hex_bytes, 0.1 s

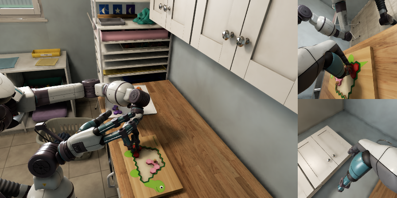R -77 392 512, 66 -19 73, 61 -42 -67, 119, tips 21 -14 152, 30 130 154, 6 130 155. L -35 756 735, 33 89 -32, 64 4 77, 2, tips 21 -41 153, 24 -71 155, 9 -55 84. Camera 803, 3 53 85, 100 -5 0

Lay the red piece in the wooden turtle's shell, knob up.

800800800800800800000800800800800800800800800800800800800800800800FA2800800800800800800800800800
